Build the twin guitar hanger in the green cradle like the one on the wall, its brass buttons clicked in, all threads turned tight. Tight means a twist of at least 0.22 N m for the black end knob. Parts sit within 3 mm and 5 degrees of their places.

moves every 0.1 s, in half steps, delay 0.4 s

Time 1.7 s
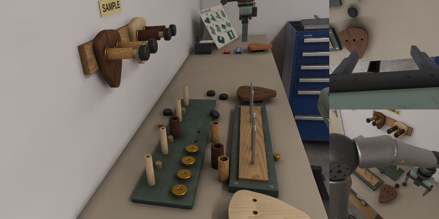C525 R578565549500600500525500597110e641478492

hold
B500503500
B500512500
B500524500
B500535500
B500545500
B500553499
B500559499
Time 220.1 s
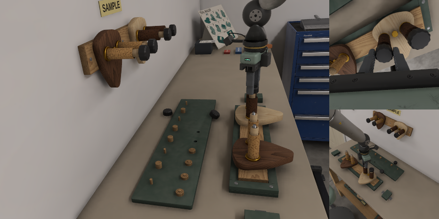C525 R560587454500600500574500568037e622466430

R500502500500608500500
R500500502500608500500
R500500502500610500500
R500502500500608500490
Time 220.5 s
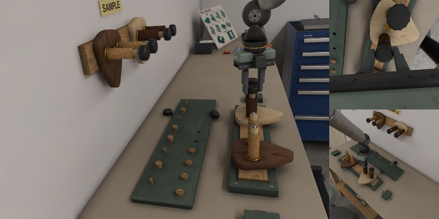C525 R560587454500600500600500495037e620466428

R500502500500590500490
R500500500500570500490
R500500500500540500500
hold
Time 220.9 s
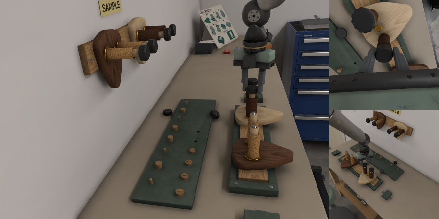C525 R560587454500600500573500432037e619466426

R500500500500504500500
hold
R500500500500508500500
R500500500500530500500
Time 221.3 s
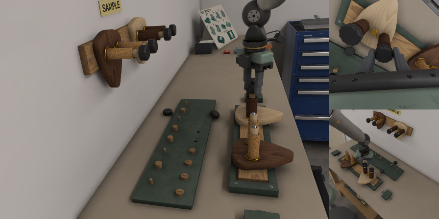C525 R560587454500600500541500409037e619466425

R500500500500550500500
R502500500500538500500
R502500500500518500500
hold
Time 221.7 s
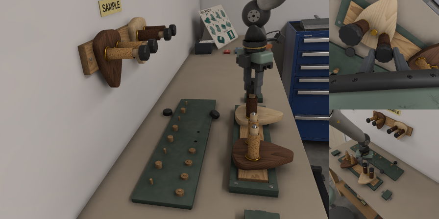C525 R560587454500600500533500405038e619466425

hold
R500500500500504500513
hold
hold
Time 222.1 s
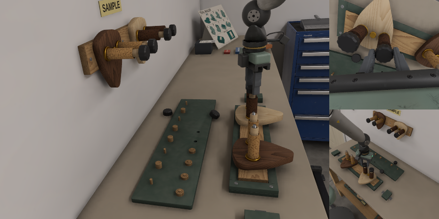C525 R560587454500600500517500401037e619466424

hold
hold
hold
R500478500
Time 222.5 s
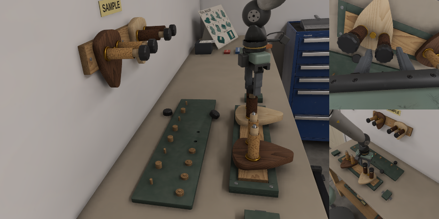C525 R560587454500600500516500401050e619466424

R496458504500502502500
R474466518500518508500
R446490535498532516500
R431522551498536524500e469516540
R435546559502534528500e461522551
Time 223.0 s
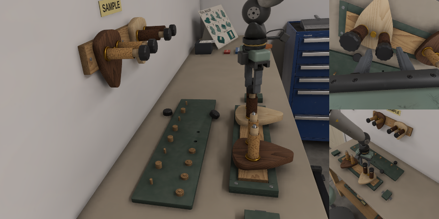C525 R560584454499600500515500401050e620466424

R443566563504526528500
R449578561506518526500
R457580559506516524500
R463576555506512524500
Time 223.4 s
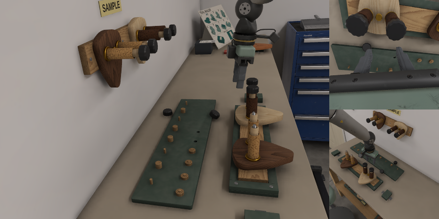C525 R546586465483599501490500401050e615468430

R471558542506508518500
R482538526504506512500
R490520510502504508500
hold
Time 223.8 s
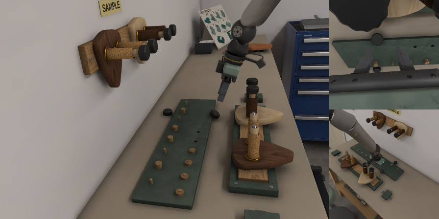C525 R536602478466594508478500403050e605477445

hold
hold
hold
R500516500
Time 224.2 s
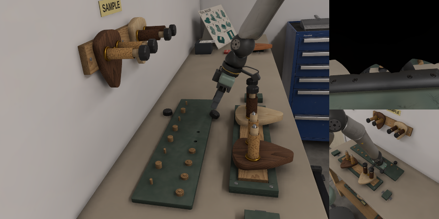C525 R533608481461591510474500403050e604481452

R500534498
R500538498500498500500
R500532498
R500528500
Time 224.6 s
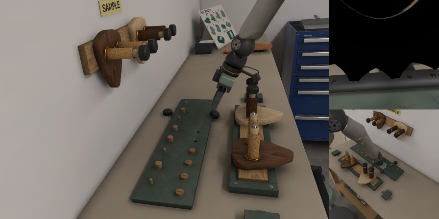C525 R533609481461591510474500403050e603481453

R500524500
hold
R500502500
R500500500
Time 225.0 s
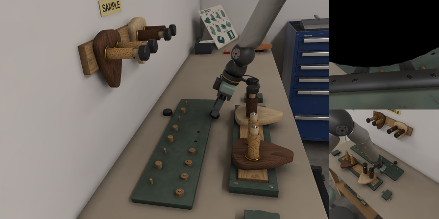C525 R533617481461591510475500403050e600486457

R500502500500500500460
R500500500500500500460
R500500500500500500460
R500500500500500500490
R500500500500500500490
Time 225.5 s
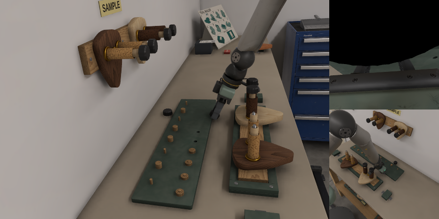C525 R533618481460591510475500403050e600487458

R500500500500500500490
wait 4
R500490500
R500480494502496498500
R500468470510474488500
R499458444520446476500
R503448422526426474500e493458406
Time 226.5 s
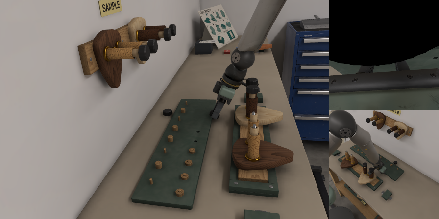C525 R533618481460591510475500403037e600486458

R509446412526412474500
R513448416524406478500
R513454420524404480500
R515456426522402482500
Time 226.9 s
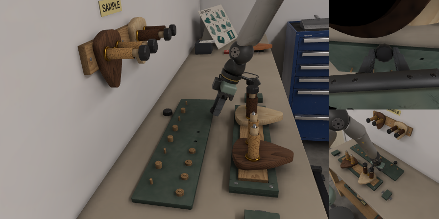C525 R533610472468594510504512401037e598479442

R515458430520402484500
R515460434518402486500
R515462434516402488500
R515464436516402488500
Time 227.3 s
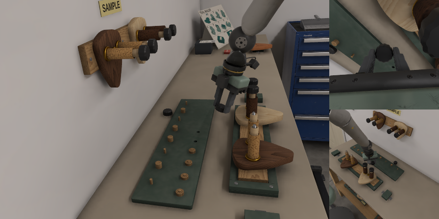C525 R536599454477597509571523433037e606471430

R515464436516402488500
R517464436516402488500
R517466438514402488500
R515472440514404490500
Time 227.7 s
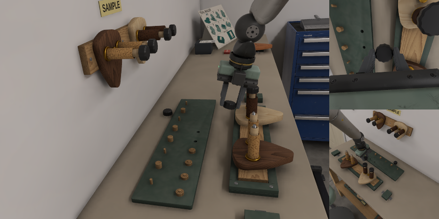C525 R540590439480598507598519504037e615467425

R513478444512410492500
R513486458508430492500
R508494474506454496500
R502500488502478498500
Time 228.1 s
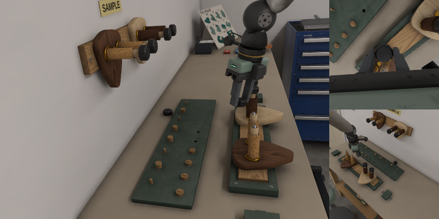C525 R544582425484599506569507572037e622465419

R500500496
hold
R500500500500500500500
R502500500
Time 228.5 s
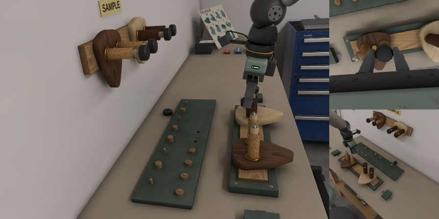C525 R546580417485599505529499596037e624464417

R510504498
R518508496
R518514494
R510518496
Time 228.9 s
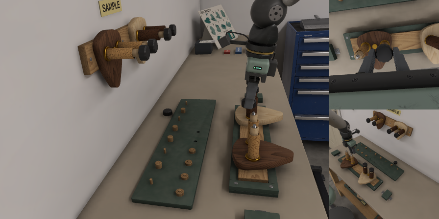C525 R546580417486599505528500596037e624464417

R504516500
R500510500e496504512
R500506500e496504512
R500506500
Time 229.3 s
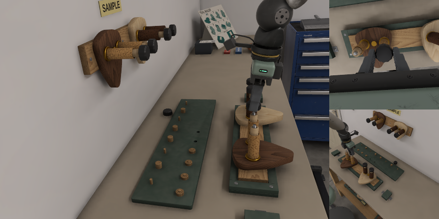C525 R549583416486599505528500596037e625464416

hold
hold
R500500502500518500500
R500500502500538500500
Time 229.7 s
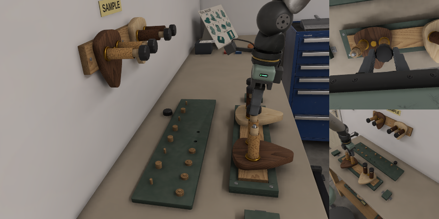C525 R550585416486599505528500596037e624465418

R500500502500560500500
R500500502500578500500
R500500502500586500500
R500500502500586500500
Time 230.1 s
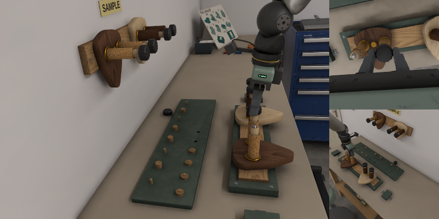C525 R550585416487599507542500591037e623465418

R500500502500582500500
R500500502500574500500
R500500500500554500500
R500500500500536500500
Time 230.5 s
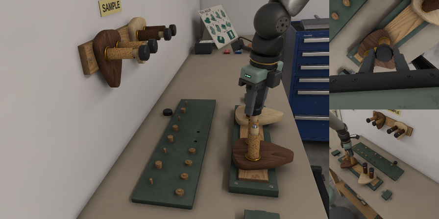C525 R550585416493599513587500550037e620465417

R500500500500518500500
hold
hold
R500500502500500500514
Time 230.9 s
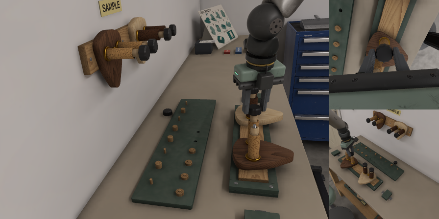C525 R550585416499599515600500509037e617466417

hold
hold
hold
R500500498500496500500
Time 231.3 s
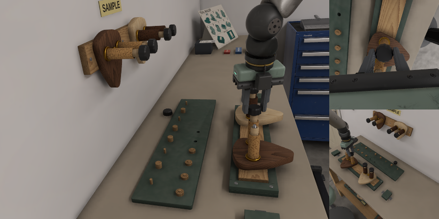C525 R550585416499599515600500507039e617466417

R500500498500480500500
R500500500498458500500
R500500500498434498500
R500502500496416498500
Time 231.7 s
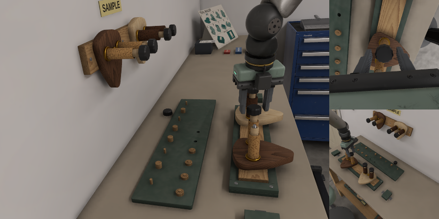C525 R550585416499599515600500508051e617466417

R498502500496410498500e514498512
R500500500498408498500
R500500500498406496500
R500500500498406496500
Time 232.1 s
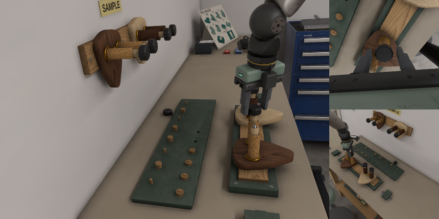C525 R550585416494599511585499552051e619465418

R498502500498406496500
R500502500498406496500
R500500500500406496500e496504530
R500500500500406496500
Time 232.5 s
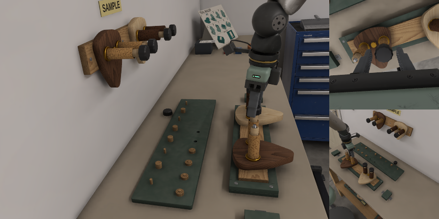C525 R550585416491599504531499595051e621465420

R500500500502408496500
R500502500502408496500
R502502500502408498500e491512540
R500502500504406498500
